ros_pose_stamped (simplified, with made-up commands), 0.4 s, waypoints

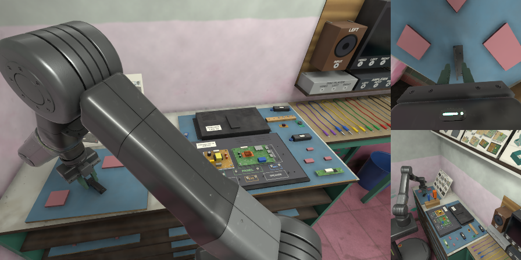R 444 454 48, 0 0 -100, 71 -70 0, 27. Base. Camera -10 163 637, 74 -14 -66, -18 -98 0
pose: {position: {x: 0.4441, y: 0.4537, z: 0.0478}, orientation: {x: 0.923, y: 0.385, z: -0.001, w: 0.000}}
gripper: {position: 0.0271}
base: {forward: 0.0000, left: 0.0000, turn_left: 0.000}

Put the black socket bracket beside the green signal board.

pose: {position: {x: 0.4439, y: 0.4529, z: 0.0378}, orientation: {x: 0.923, y: 0.385, z: -0.001, w: 0.000}}
gripper: {position: 0.0001}
base: {forward: -0.0002, left: 0.0001, turn_left: 0.000}
